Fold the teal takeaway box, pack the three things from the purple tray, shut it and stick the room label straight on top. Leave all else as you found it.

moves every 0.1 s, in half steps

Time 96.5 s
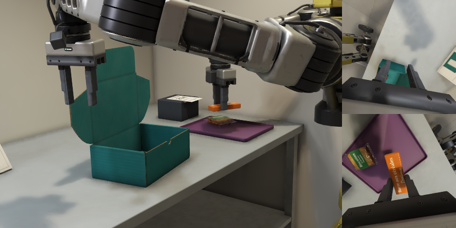C513 R538582601500600500537500407031e611516604 L454550477502600506407499537044e488504411

R424484435499556501500
R424484435499556501500
R424484435500556500500
R423484433499554499500e417482472
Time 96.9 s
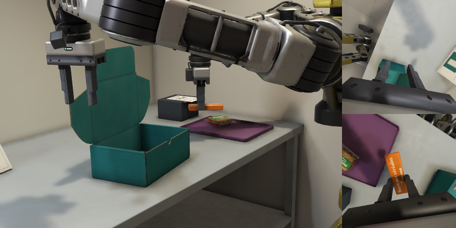C513 R521579587500600500495500400031e593513601 L454550477502600506407499537044e488504412

R425484434500554500500e419480467
R425484434500554500500e419486461
R423488430499548501500e423492457
R424492423499538501500e421496450
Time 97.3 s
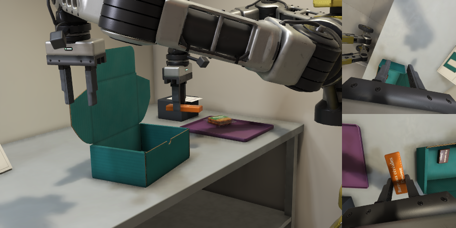C513 R505576572500600500459500409031e575510592 L454550477502600506407499537044e488504411

R425498413500520500500e420500440
R425502404500506500500e418506430
R426504400e422512423
R432506405e431516421
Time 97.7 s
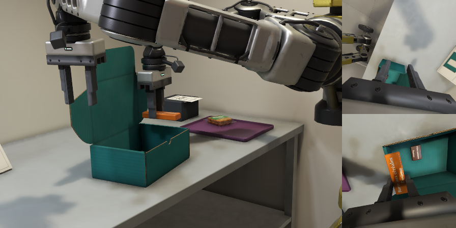C513 R488576551501600500454500411031e557511577 L454550477502600506407499537044e488504411

R458504442e461508448
R486502482e488504484
R499498501
hold
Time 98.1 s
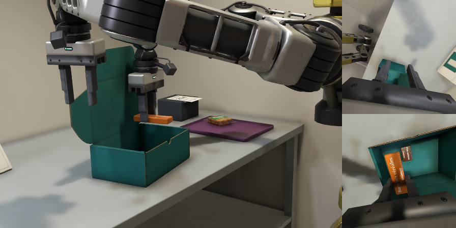C513 R485577546500600500454500411031e552512570 L454550477502600506407499537044e488504412

R500506500
R500542503
R500580503
R499596501
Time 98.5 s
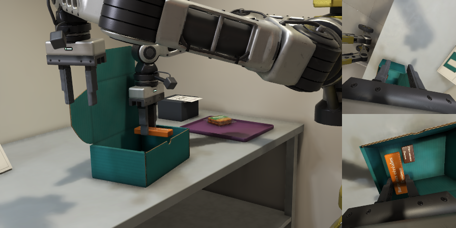C513 R485588546501600500454500411031e551517570 L454550477502600506407499537044e488504411

R497592500e490548491
R499576501e494534492
R501554501
R501528499
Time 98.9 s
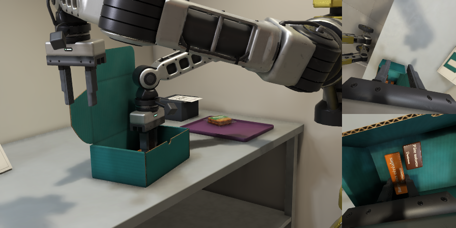C513 R485603546500600500454500411031e550526568 L454550477502600506407499537044e488504411

R500508500500500500511
R500500500
hold
hold
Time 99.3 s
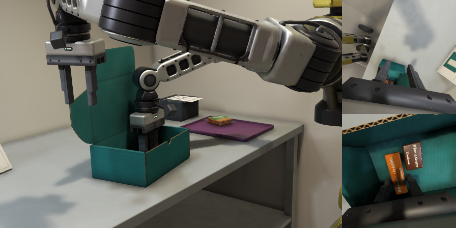C513 R484603546501600500454500411042e550527568 L454550477502600506407499537044e488504411

R500490500
R499446501
R502398504
R510380512e522430523
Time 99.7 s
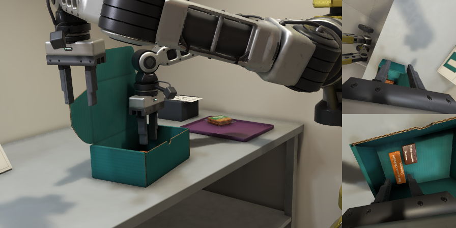C513 R485588547500600500454500411042e551521570 L454550477502600506407499537044e488504412

R525392529e533432533
R546430559500500500500
R567470586500500500540
R575492601500504500540
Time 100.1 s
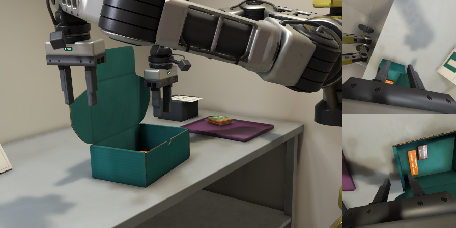C513 R496576561500600500454500411063e562510581 L454550477502600506407499537044e488504411

R574498603500508500540e582492567
R570504605499514499513e577496555
R567508607499518499500e577500546
R566510609501518499500
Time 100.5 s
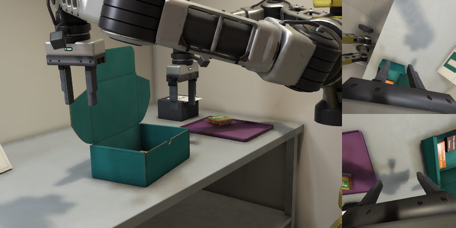C513 R512577585500600499444499417091e580510595 L454550477502600506407499537044e488504411

R566508609501518499500
R566506609500520500500
R566508609500520500500
R566508609501520499500e556510516
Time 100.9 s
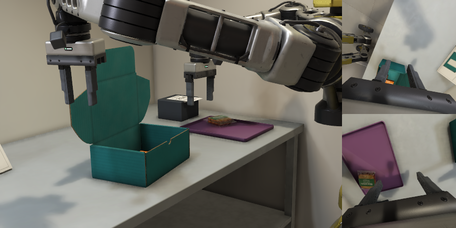C513 R526578608500600499433499426091e596513601 L454550477502600506407499537044e488504411

R566508609501520499500e547504511
R566506609500518500500
R564512605500518500500
R550540584501520499500
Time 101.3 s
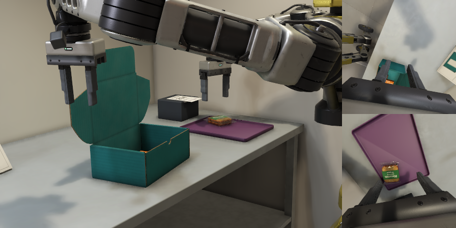C513 R540581631500600499422499437091e605515603 L454550477502600506407499537044e488504411

R535564559501520499500
R518548530503512500500
R505516510
hold
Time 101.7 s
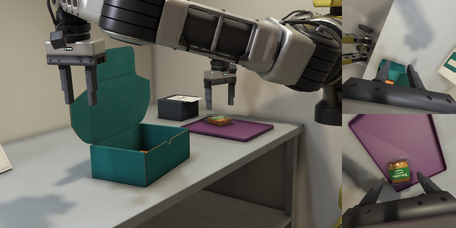C513 R544589637500600500418500443091e606520604 L454550477502600506407499537044e488504411

R499500499500500500500
R499506499
R496530502500504500500
R493556502500508500500e480514498
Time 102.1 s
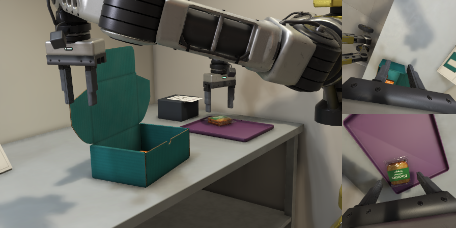C513 R543593637500600500417500444091e605521604 L454550477502600506407499537044e488504411

R494556500e483516498
R496538499500502500500
R487518491
R475506486
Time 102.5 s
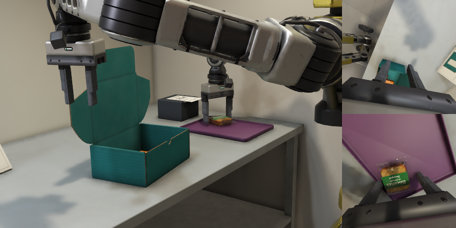C513 R541600636500600500416500446091e601524603 L454550477502600506407499537044e488504411

R481512488
R494520495
R500516500
hold
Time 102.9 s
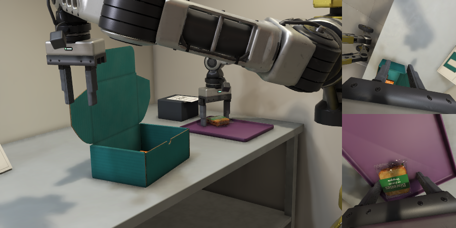C513 R539603635500600500416500446091e599525603 L454550477502600506407499537044e488504412

hold
R500500500500500500497
hold
R500500500500500500497
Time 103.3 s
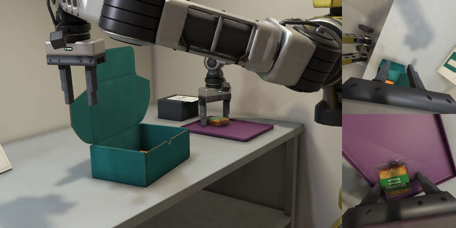C513 R539603635500600500416500446085e599525603 L454550477502600506407499537044e488504411

hold
R500500500500500500497
hold
R500500500500500500497
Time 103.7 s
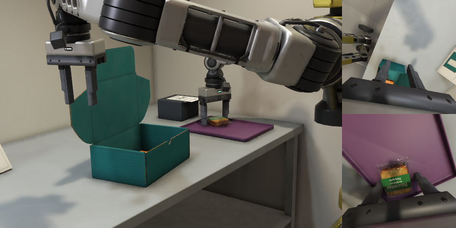C513 R539603635500600500416500446082e599525603 L454550477502600506407499537044e488504411

hold
R500500500500500500497
hold
R500500500500500500497
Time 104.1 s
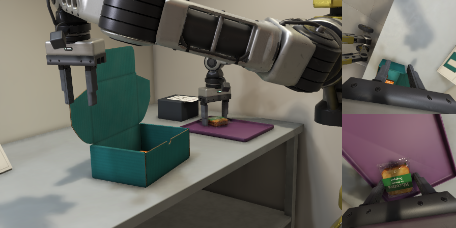C513 R539603635500600500416500446073e599525603 L454550477502600506407499537044e488504411

hold
R500500500500500500497
hold
R500500500500500500497
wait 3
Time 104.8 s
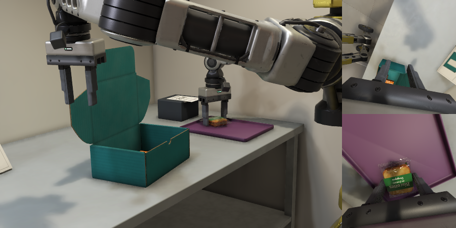C513 R539603635500600500416500446069e599525603 L454550477502600506407499537044e488504411

R500476500
R500450497
R492418488500490500500
R482404470500480500500e510454498
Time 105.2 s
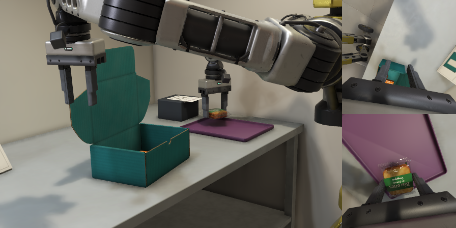C513 R538593634500600500418500443069e601521603 L454550477502600506407499537044e488504411

R465426435500476500500e494462497
R448462403499476499500e480472492
R439480389499476499500
R437482388500478500500
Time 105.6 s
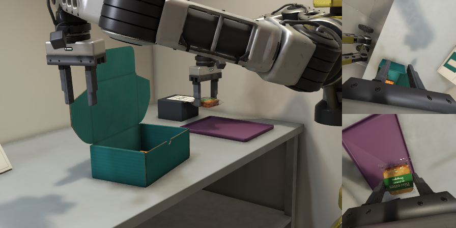C513 R528582616500600500429500429069e598514602 L454550477502600506407499537044e488504412

R437482388500478500500
R439484389500478500500e441484478
R439484389499478501500e439482474
R439482389499478501500e434486469
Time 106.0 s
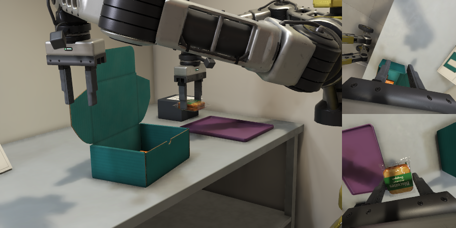C513 R514578591500600500442500418069e585511597 L454550477502600506407499537044e488504412

R437484388499478499500e428490461
R437488388499480499500e421494452
R436494390499488501500e424496447
R434498391e425500440
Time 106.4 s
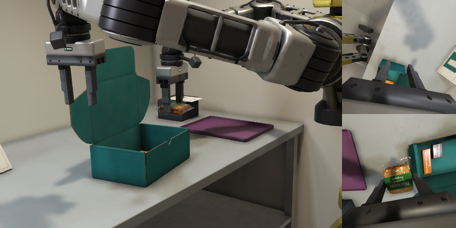C513 R500575567500600500454500411069e569509587 L454550477502600506407499537044e488504412

R434502391e423504430
R433504390
R433504390500500500500
R434504391
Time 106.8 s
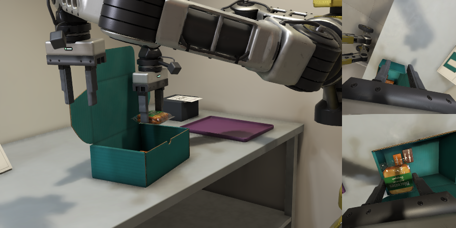C513 R486576543500600500454500411069e552512569 L454550477502600506407499537044e488504411

R435502394
R439502401e449524380
R460502437e471510414
R485500478e492502468
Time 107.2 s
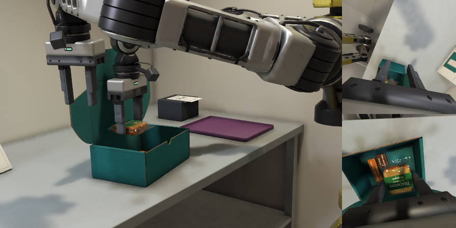C513 R474577522501600500454500411069e541516546 L454550477502600506407499537044e488504412

hold
R500500503
R500504500
R499538501
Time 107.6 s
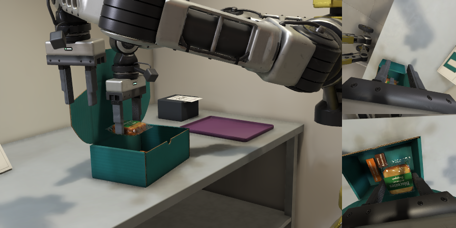C513 R473577522500600500454500411069e541516546 L454550477502600506407499537044e488504412

R500576503
R499596501
R499594501500502500500
R500578500
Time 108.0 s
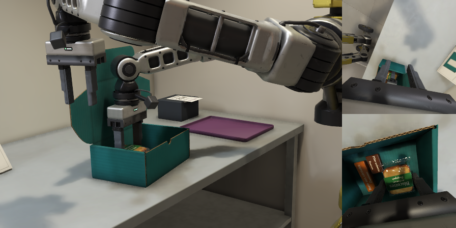C513 R473595523500600500453500412069e541527545 L454550477502600506407499537044e488504411

R500558500
R499530501
R500510500500500500511
hold
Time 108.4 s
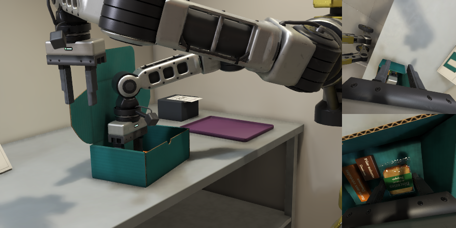C513 R473603523500600500453500412074e541532543 L454550477502600506407499537044e488504412

hold
hold
R500494500
R499458501e500466508
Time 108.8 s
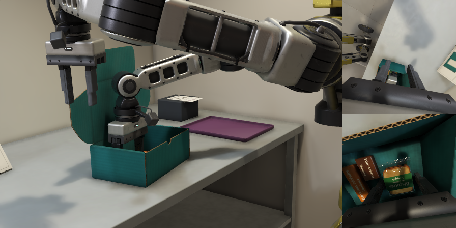C513 R473602523500600500453500412080e541532543 L454550477502600506407499537044e488504412

R499416501
R503394503
R504396504500498500497
R509414514500488500500
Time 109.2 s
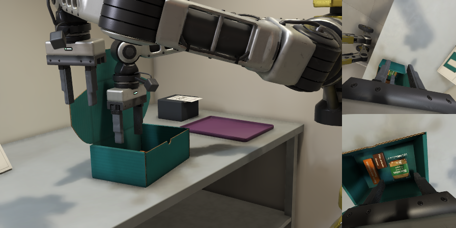C513 R474580524500600500455500411077e541520547 L454550477502600506407499537044e488504411

R518438522500476500497
R523458532499470501500e521464549
R524468536499466501497
R527472538499464501500
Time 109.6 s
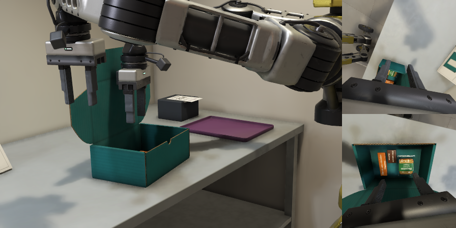C513 R479571531499600499477499403071e545512557 L454550477502600506407499537044e488504411

R530474538499462501497
R529474540500462503500
R529474540501464501497
R529474537500464500500
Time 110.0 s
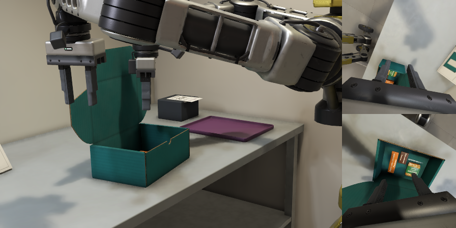C513 R484566538497600499502499400065e552508568 L454550477502600506407499537044e488504411

R527474538499464501497e530484538
R529474540499464501500e531484537
R530474538501464501497e533488535
R529474537501462501500e533490533
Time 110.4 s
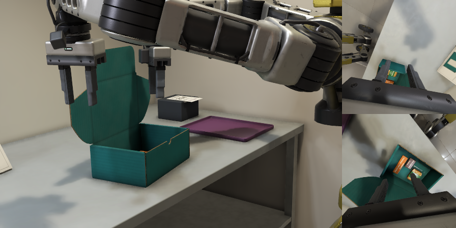C513 R492559548497600498533499406059e559505576 L454550477502600506407499537044e488504411

R527472538499462501497e534488531
R526472540499464501500e532494530
R526472540499464501497e529496527 L500498503
R520470537500464500500 L504486522
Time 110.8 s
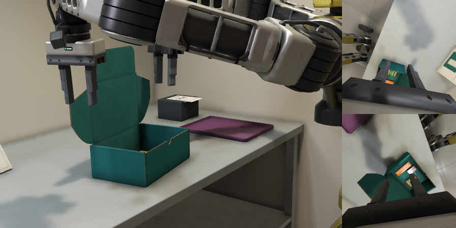C513 R497553556496600496558499418053e566504583 L454550478502600506407500536044e488504412

R513466536501464501497 L508470548
R504464537500464503500 L506466562e494474557
R499464537499464501497 L499472564e494476563
R482470540500468500500 L484484564e493486570
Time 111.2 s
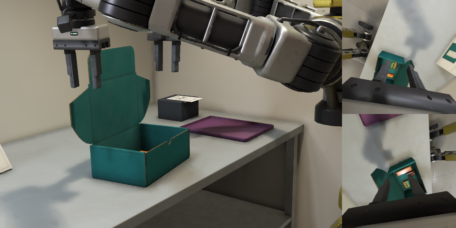C513 R498545564496600494578499437047e569502585 L454543491502600506407500537044e487500423

R464478543501474501497 L473500562e492498574
R447496541500486500500 L467510554e494504568
R435510538500496500500 L467512545
R441514532 L470510535
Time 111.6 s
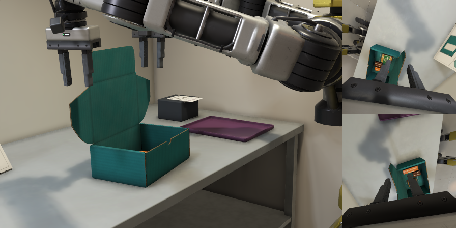C513 R486545573497600494583499444044e560504577 L447545503502600506407500537044e485500438

R467508518501500501500 L484506521
L496502504
hold
hold
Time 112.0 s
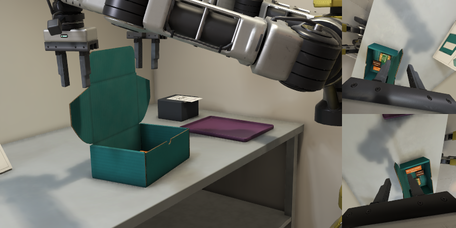C513 R483545575496600494583500444044e556505572 L446546504502600506407500537044e485501442

hold
L500500500500502500500
L500498500
hold
hold
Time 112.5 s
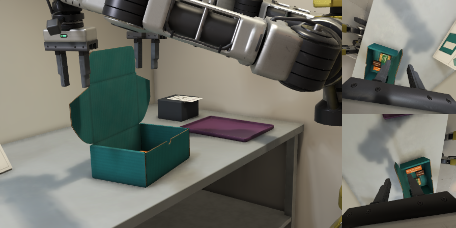C513 R483545575496600494583500444044e556505573 L446545504502600506407500538044e485501442

R501528501500494500500 L500526503500506500500
R500556503501490501500 L499554504501510501500
R499566504501492501500 L499566504
R499558501 L501558501500502500500
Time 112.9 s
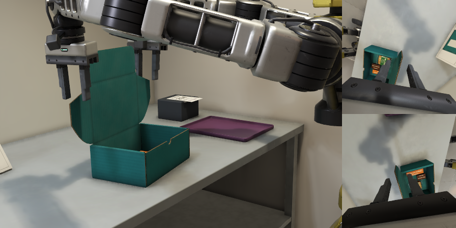C513 R483553575496600495586501448044e557509576 L446553505502600507409499541044e484505440

R500534500e503510508 L501534499e499508499
R500510500499500501460 L500510500500500500460
R500498500500500500460 L500498500501500501460
R500500500500500500470 L500500500500500500470
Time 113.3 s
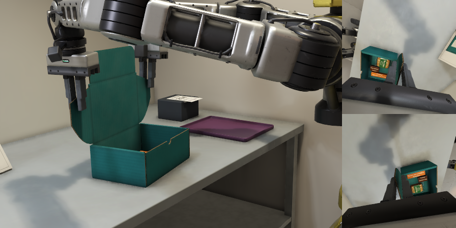C513 R483559575496600495586501449003e558511577 L446559505502600507409499542003e484506440

hold
R501500499500506500500 L501500499500496500500
R511500491499530499500 L513500495500470500500
R521500484500556500500 L525500493500444500500
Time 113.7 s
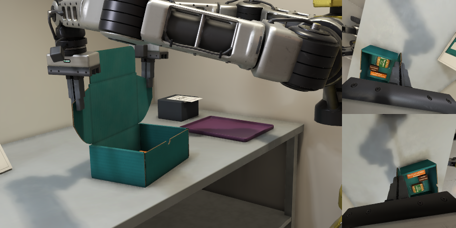C513 R484559575496600495583501445002e559510578 L447559504502600507408499538002e484506439

R523500478500568500500 L531500496500432500500
R519500474499570499500e521484516 L533500500501430499500e506482481
R516500471499572499500e514482508 L533500503500428497500
R513500468499572499500e509486502 L534500507500428497500
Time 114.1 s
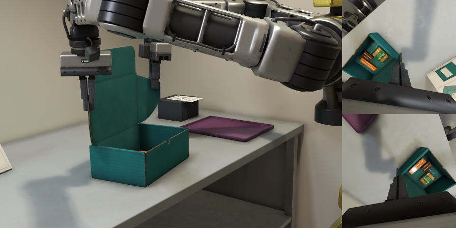C513 R489559569493600498540501408002e564508582 L454559503498600507402499482002e484503434

R507500469499570499500e503488497 L532500513500430500500
R503500467497570500500e498486493 L529500516500430500500
R499500466499572499500 L528500520501430499500
R496500466499572499500 L525500523501430499500
